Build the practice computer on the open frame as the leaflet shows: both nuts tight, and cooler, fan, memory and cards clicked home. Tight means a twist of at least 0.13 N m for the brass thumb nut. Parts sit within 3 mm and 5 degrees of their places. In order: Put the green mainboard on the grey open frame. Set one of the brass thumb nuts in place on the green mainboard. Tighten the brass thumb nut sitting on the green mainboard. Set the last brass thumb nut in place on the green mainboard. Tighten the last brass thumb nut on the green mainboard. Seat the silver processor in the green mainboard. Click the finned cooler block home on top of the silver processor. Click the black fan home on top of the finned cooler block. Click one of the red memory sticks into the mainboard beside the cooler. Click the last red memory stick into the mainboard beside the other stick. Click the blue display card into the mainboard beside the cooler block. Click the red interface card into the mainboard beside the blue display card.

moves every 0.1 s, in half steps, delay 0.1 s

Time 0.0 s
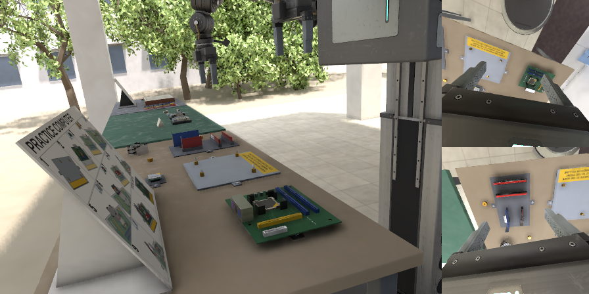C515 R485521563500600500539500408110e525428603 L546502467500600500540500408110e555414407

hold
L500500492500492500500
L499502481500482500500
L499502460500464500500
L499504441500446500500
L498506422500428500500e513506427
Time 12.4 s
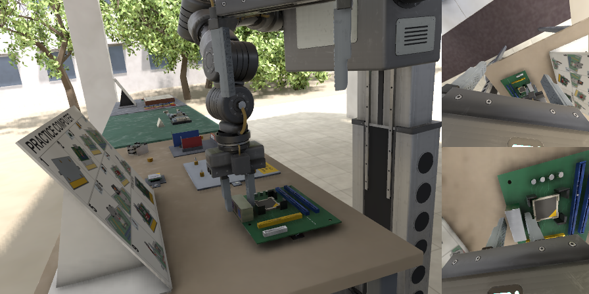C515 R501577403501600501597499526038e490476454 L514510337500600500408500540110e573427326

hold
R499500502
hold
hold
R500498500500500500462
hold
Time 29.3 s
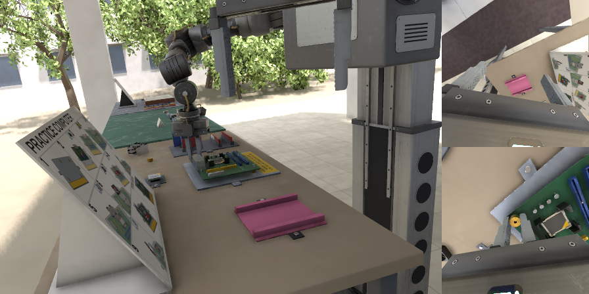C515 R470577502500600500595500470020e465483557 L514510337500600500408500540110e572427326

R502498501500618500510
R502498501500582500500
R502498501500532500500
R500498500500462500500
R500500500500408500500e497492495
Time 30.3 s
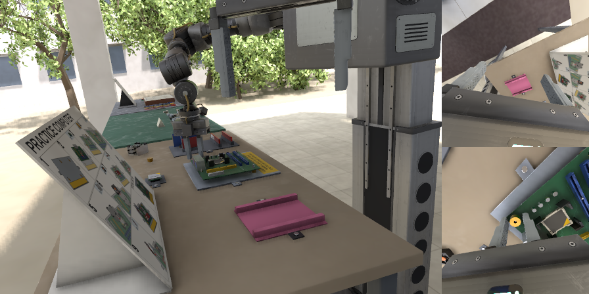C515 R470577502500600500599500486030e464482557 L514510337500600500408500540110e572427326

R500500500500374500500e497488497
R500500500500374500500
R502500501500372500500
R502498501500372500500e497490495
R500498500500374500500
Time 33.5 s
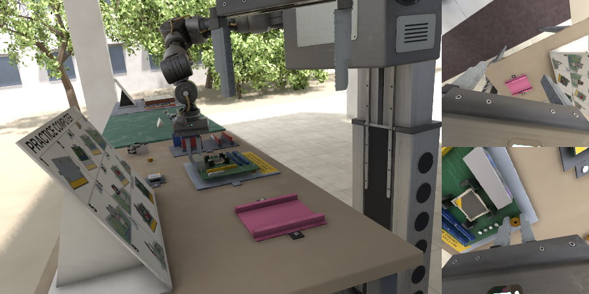C515 R470577502500600500403500522019e462475553 L514510337500600500408500540110e573427326

R502500501500624500500
R502500501500626500500
R502500501500626500500e502508507
R502498501500626500500
R502498501500626500500
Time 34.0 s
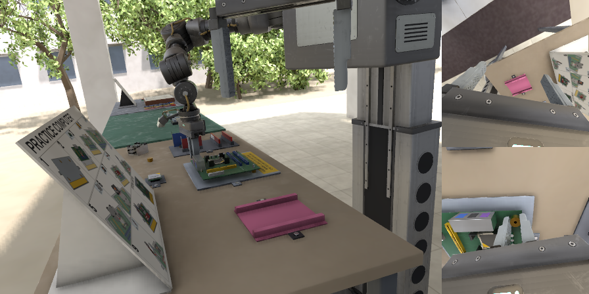C515 R470577502500600500466500594019e463477555 L514510337500600500408500540110e572427326

R502498499500624500500e501506502
R502498499500626500500
R502498499500624500500
R502498499500624500500
R502498499500624500500e501504502
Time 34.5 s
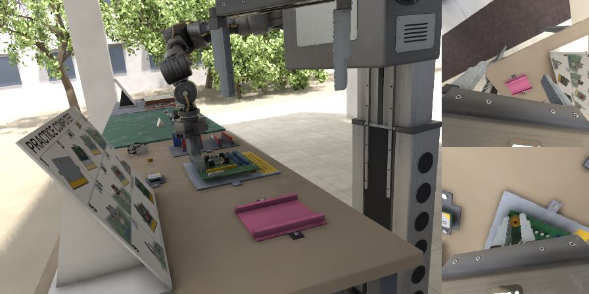C515 R470577503500600500570500572019e464480556 L514510337500600500408500540110e572427326

R501498498500626500500
R501498498500624500500
R501498498500624500500
R501498498500626500500e501506502
R501498498500626500500
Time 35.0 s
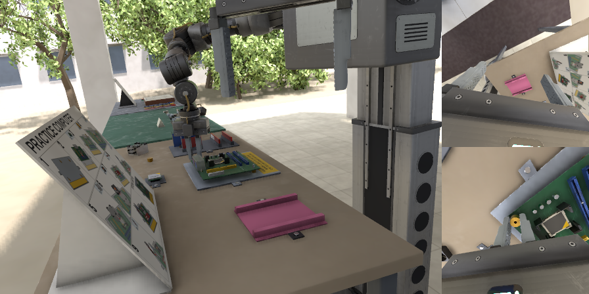C515 R470577503500600500595500470019e464482557 L514510337500600500408500540110e572427326

R501498498500618500510
R501498498500582500500
R501498498500530500500
R500498500500462500500e498492499
R500500500500408500500
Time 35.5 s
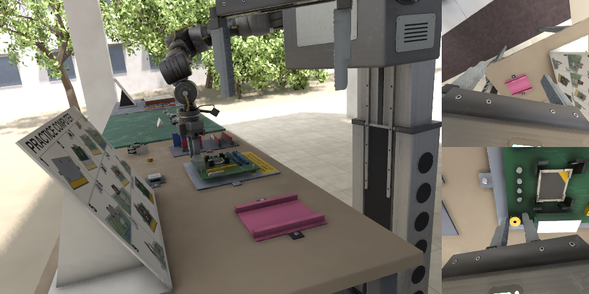C515 R470576502500600500548500412029e465483557 L514510337500600500408500540110e572427326

R500500500500380500500
R499500502500374500500e497490495
R499500502500374500500
R500500500500374500500
R502500501500374500500e497490495
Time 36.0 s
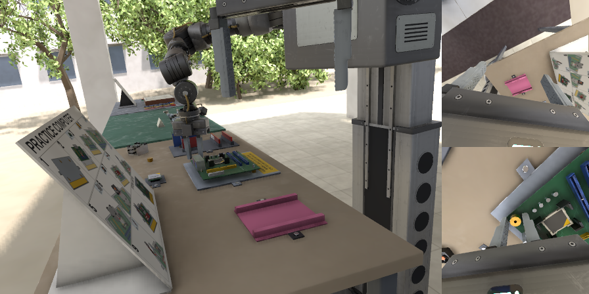C515 R470577502500600500599500487029e464481557 L514510337500600500408500540110e572427326

R500500500500374500500
R500500500500374500500
R500500500500374500500
R500498500500374500500e496486493
R500498500500374500500
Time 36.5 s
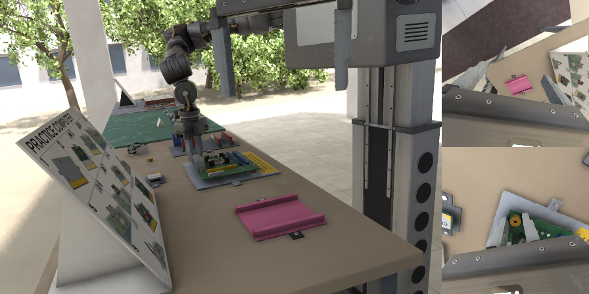C515 R470577502500600500555500584029e464480556 L514510337500600500408500540110e572427326

R500500500500374500500
R502500501500374500500
R500500500500374500500e497488497
R500500500500372500500
R500500500500372500500
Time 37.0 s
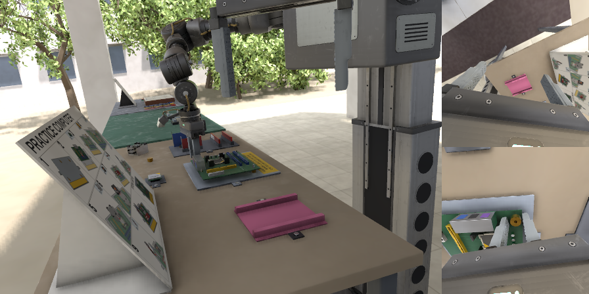C515 R470577502500600500449500586029e463477554 L514510337500600500408500540110e572427326

R500500500500374500500e497488497
R500498500500376500500
R500498500500376500500
R502500501500374500500
R500500500500374500500e498490493
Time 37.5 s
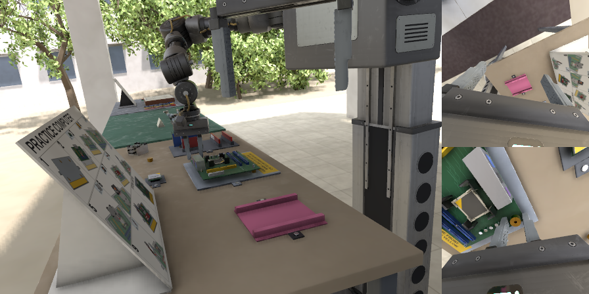C515 R470576502500600500402500479029e462474553 L514510337500600500408500540110e573427326

R500500500500374500500
R500500500500380500484
R502500501500422500500
hold
hold
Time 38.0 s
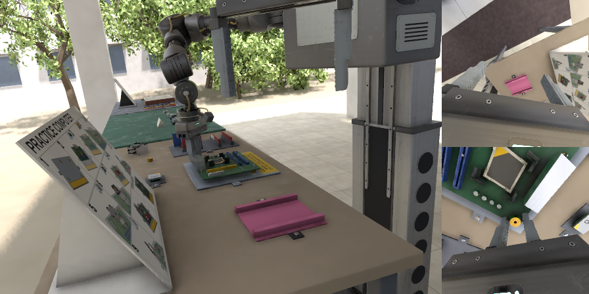C515 R470577502500600500455500410020e462472552 L514510337500600500408500540110e572427326

R498500499500500500500
hold
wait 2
R500500500500550500500e499496498
R500500500500600500500
R499500502500622500500
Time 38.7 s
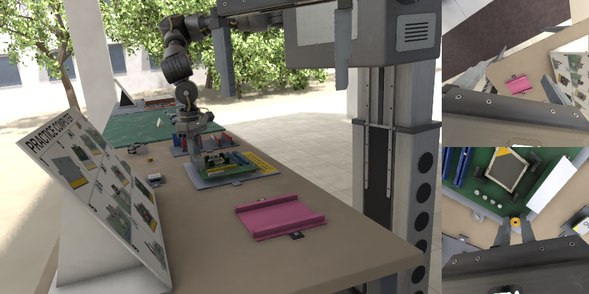C515 R470577502500600500437500423019e462472552 L514510337500600500408500540110e573427326

R499500502500624500500
R499500502500624500500
R499500502500624500500e502506501
R499500502500626500500
R502500501500626500500
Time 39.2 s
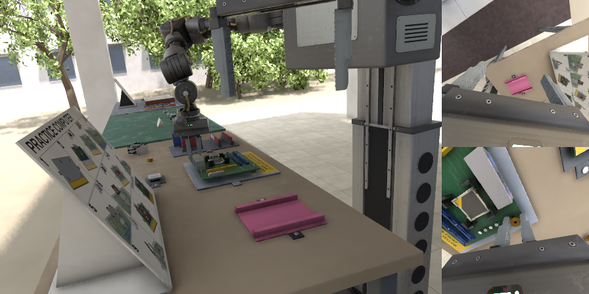C515 R470577502500600500401500511019e462475554 L514510337500600500408500540110e573427326

R502500501500626500500
R502500501500626500500e501506502
R502500501500624500500
R502500501500624500500
R502500501500626500500
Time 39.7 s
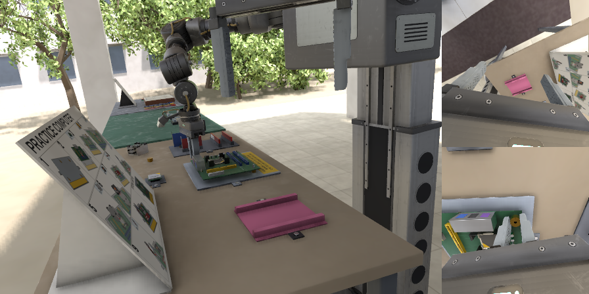C515 R469577502500600500466500594019e463477555 L514510337500600500408500540110e572427326

R502500501500626500500e501508502
R502500499500626500500
R502500499500626500500
R502500499498626499500
R502500499498624499500e503504505
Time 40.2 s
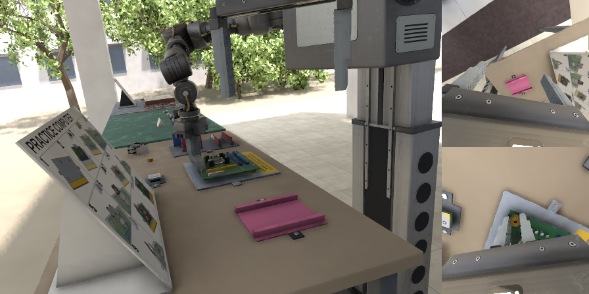C515 R470577503500600500578500563019e464481556 L514510337500600500408500540110e572427326

R501498498500624500500
R501498498500626500500
R501498498500626500500
R501498498499626502500e501504502
R501498498499626502500
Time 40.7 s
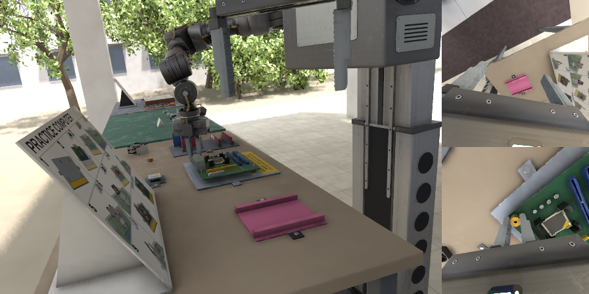C515 R470577503500600500595500469019e464482557 L514510337500600500408500540110e572427326

R501498498500618500510
R501498498500580500500
R500498500500530500500
R500500500500462500500
R500500500500408500500e498492501
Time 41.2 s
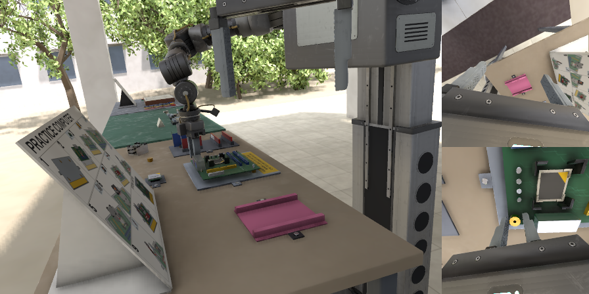C515 R470576502500600500544500410029e465483557 L514510337500600500408500540110e572427326

R500500500500380500500
R500500500500374500500
R502500501500372500500e497488497
R500500500500374500500
R500500500500372500500
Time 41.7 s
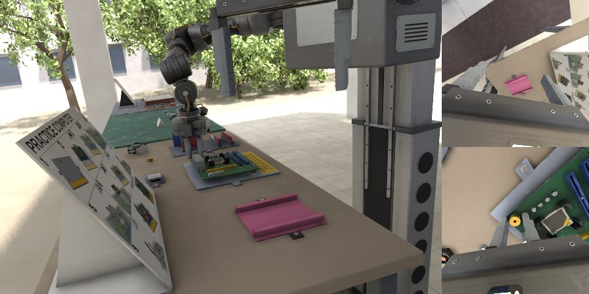C515 R470577502500600500599500486029e464482557 L514510337500600500408500540110e572427326

R500500500500374500500
R499500502500372500500e497488495
R500500500500376500500
R500498500500374500500
R502500501500372500500
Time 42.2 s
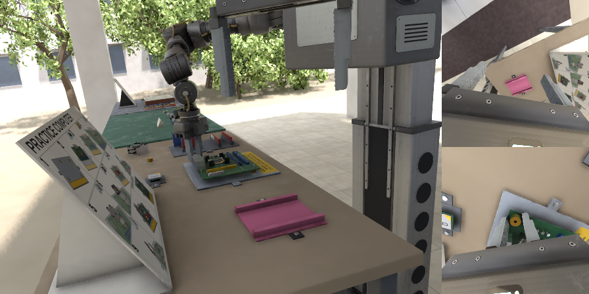C515 R470577502500600500555500583029e464479556 L514510337500600500408500540110e572427326

R500500500500372500500e497488497
R500500500500376500500
R500498500500374500500
R502500501500374500500e497488495
R500500500500372500500
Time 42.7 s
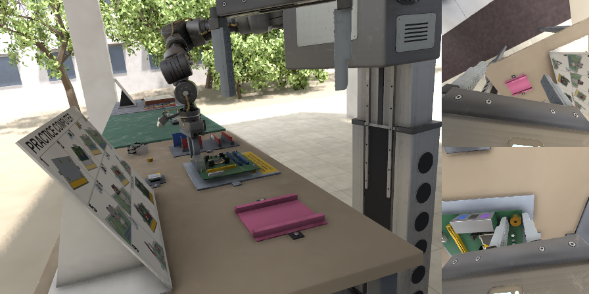C515 R470576502500600500440500580029e463476554 L514510337500600500408500540110e572427326

R500500500500374500500
R500500500500374500500
R500500500500374500500e497490495
R500500500500372500500
R500498500500374500500
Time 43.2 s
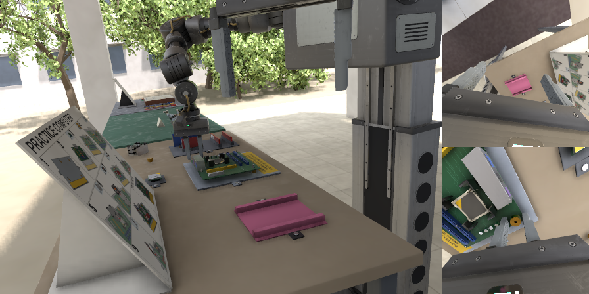C515 R470577502500600500402500480029e462474553 L514510337500600500408500540110e572427326

R500498500500374500500e498488493
R500500500500382500484
R500500500500424500500
R500500500500470500500
hold
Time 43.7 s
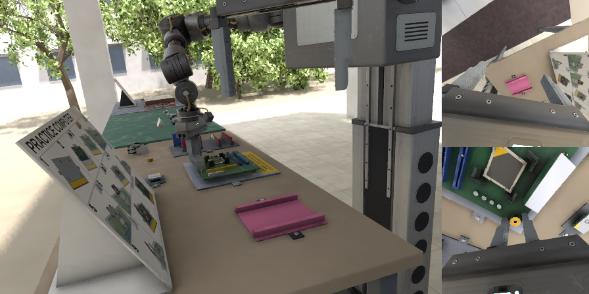C515 R470577502500600500455500411020e462472552 L514510337500600500408500540110e572427326

hold
hold
R500500500500550500504
R500500500500598500500e501506502
R500500500500622500500
R500500500500624500500
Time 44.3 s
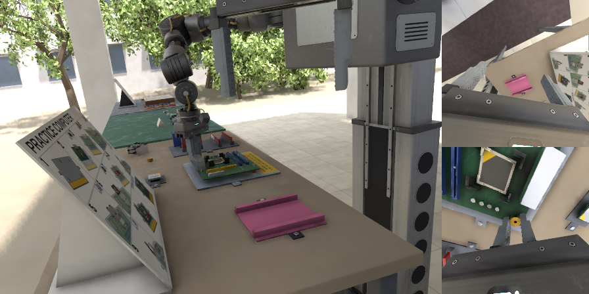C515 R470577502500600500421500438020e462473552 L514510337500600500408500540110e572427326

R500500500500624500500e502510507
R500500500500626500500
R500500500500626500500e501506502
R500498500500626500500
R502498501500624500500
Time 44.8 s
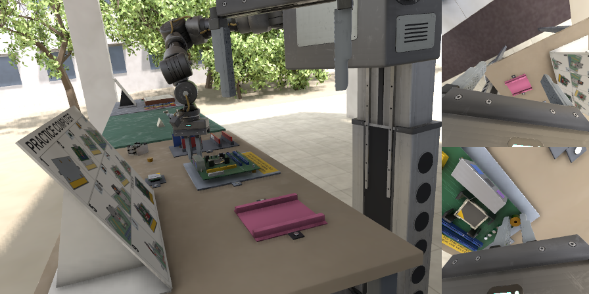C515 R470577502500600500406500534020e462475554 L514510337500600500408500540110e573427326

R502498501499626502500
R502498501499624502500e502506507
R502498501500624500500
R502498501500624500500
R502498499500626500500e501508502
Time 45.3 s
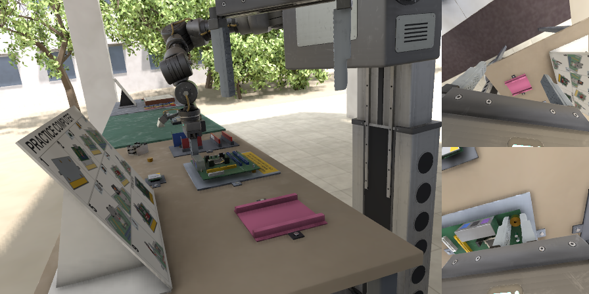C515 R470577502500600500499500600020e463479555 L514510337500600500408500540110e572427326

R502498499498624499500
R502498499498624499500
R502498499500626500500e501506502
R502498499500626500500
R501498498500626500500
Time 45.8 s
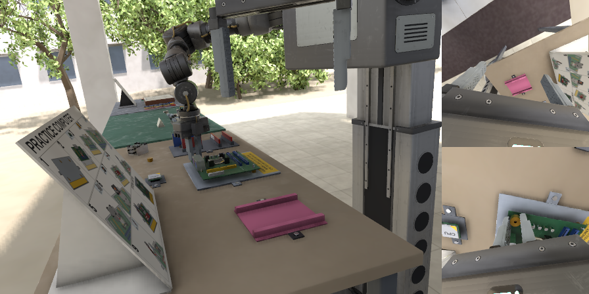C515 R470577503500600500589500545020e464481556 L514510337500600500408500540110e572427326

R501498498498626499500e503506503
R501498498498624499500
R501498498500626500500
R501498498500624500500
R501498498500618500510e501506502
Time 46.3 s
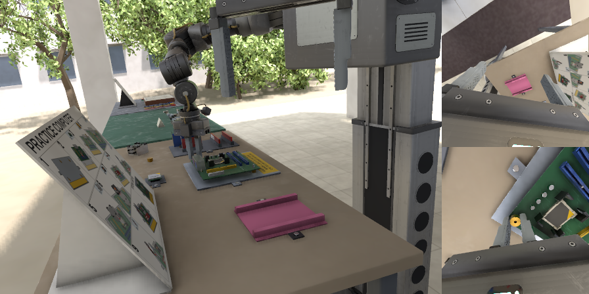C515 R470577503500600500586500449020e465482557 L514510337500600500408500540110e572427326

R501498498499580502509
R501498498499532502500
R500500500500462500500
R499500502501408498500e498492499
R499500502500380500500
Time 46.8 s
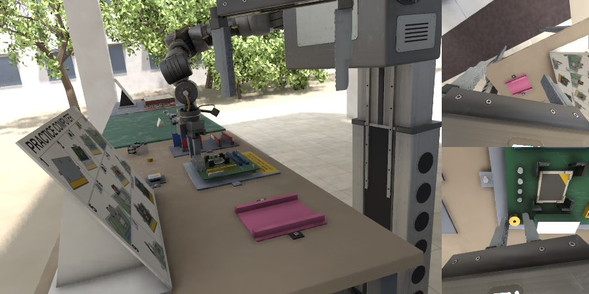C515 R470577502500600500561500421029e465483557 L514510337500600500408500540110e573427326

R500500500500374500500
R502500501500372500500e497488497
R500500500500374500500
R500500500500374500500
R500500500500374500500
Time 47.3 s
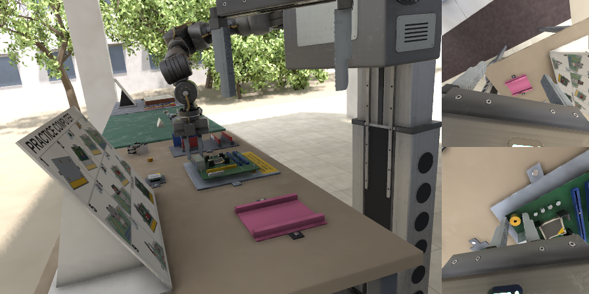C515 R470577502500600500600500509029e464481557 L514510337500600500408500540110e572427326

R500500500500374500500e496488493
R502500501500374500500
R500498500500374500500
R500498500500374500500
R500500500500374500500e497488497
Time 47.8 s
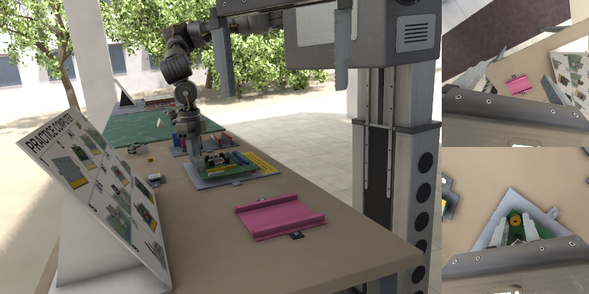C515 R470577502500600500535500594029e463479556 L514510337500600500408500540110e572427326

R502500501500374500500
R500500500500374500500
R500500500500374500500e497488497
R500500500500374500500
R500498500500374500500
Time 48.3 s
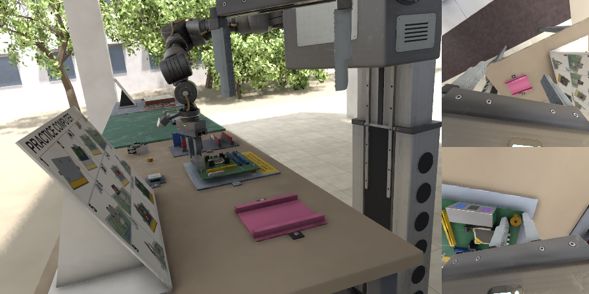C515 R470577502500600500430500572029e463476554 L514510337500600500408500540110e572427326

R500500500500374500500
R500500500500374500500e497488497
R500500500500376500500
R500498500500374500500
R500500500500374500500e497488497
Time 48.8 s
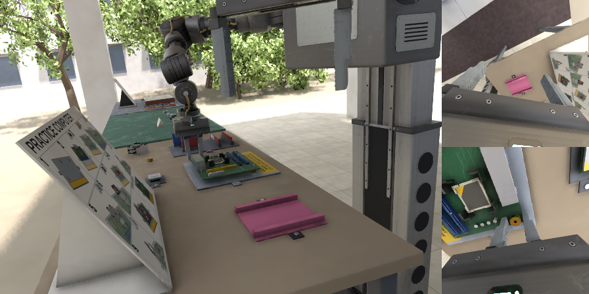C515 R470577502500600500405500468029e462474553 L514510337500600500408500540110e572427326

R502500501500382500471
R502500501500422500500
R500498500
hold
R498500499500500500500
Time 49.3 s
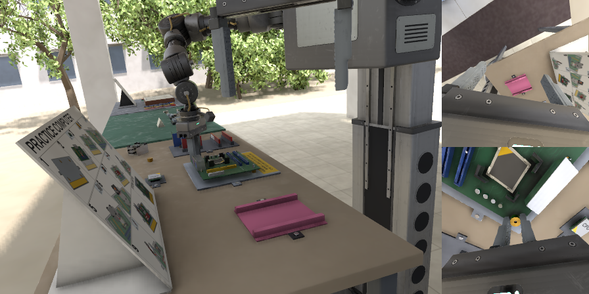C515 R470577502500600500456500410019e462472552 L514510337500600500408500540110e573427326

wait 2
R498500499500546500500
R498500499500592500500e501504504
R500500500500614500500
R500500500500616500500
R500500500500616500500e502508507
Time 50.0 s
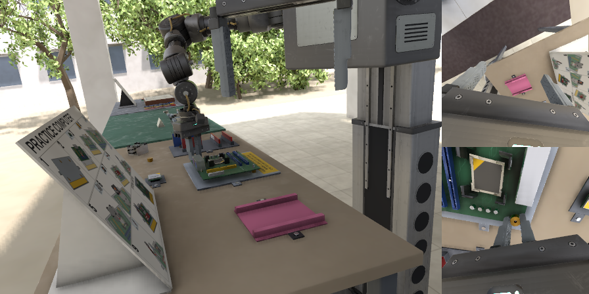C515 R470577502500600500412500452019e462474553 L514510337500600500408500540110e572427326

R500500500500614500500
R500500500499614502500
R500500500499614502500e502508507
R500500500500616500500
R502500501500616500500
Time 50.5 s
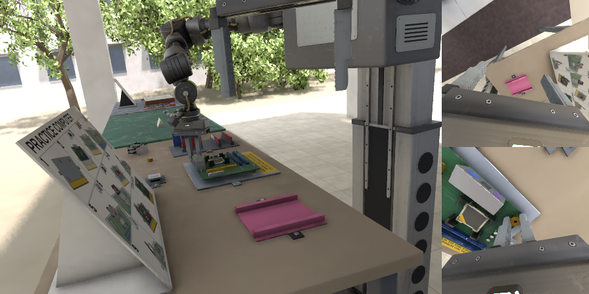C515 R470577502500600500409500541019e463476554 L514510337500600500408500540110e572427326

R502500501500614500500e501506502
R502500501500614500500
R502500501500616500500
R502500501500616500500
R502500499500614500500e501506502
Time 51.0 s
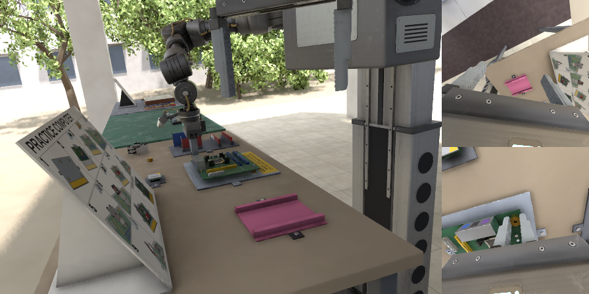C515 R470577502500600500499500600018e463479555 L514510337500600500408500540110e573427326

R502500499500612500500
R502500499500594500500
R502498499500576500500
R502498499500564500500
R501498498500560500500
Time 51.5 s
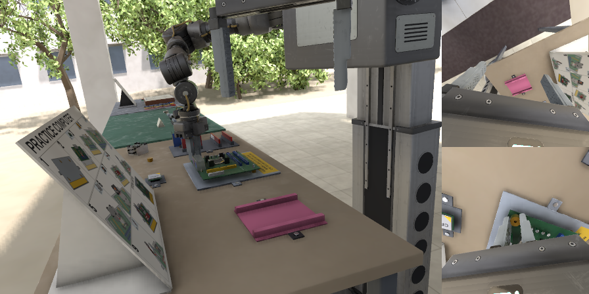C515 R470577503500600500570500572018e464480556 L514510337500600500408500540110e572427326

R501498498500560500500e500502500
R501498498500562500500
R501498498500562500500
R501498498500562500500e499498502
R501498498500560500500
